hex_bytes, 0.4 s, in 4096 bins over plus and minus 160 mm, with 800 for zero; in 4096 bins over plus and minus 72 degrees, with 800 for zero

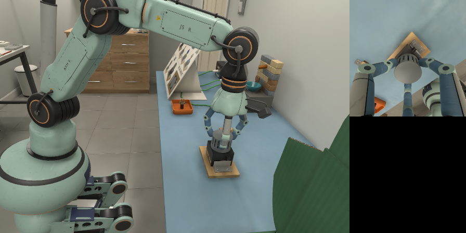R 150 338 473, -1 100 0, -95 -1 -32, 53, tips 0 -34 146, 30 18 146, -30 18 146. Base. Camera 431, 2 50 86, 100 -4 0

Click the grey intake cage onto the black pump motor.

7FF80054A8008008002C78006338119878E480667A8E3806800800800
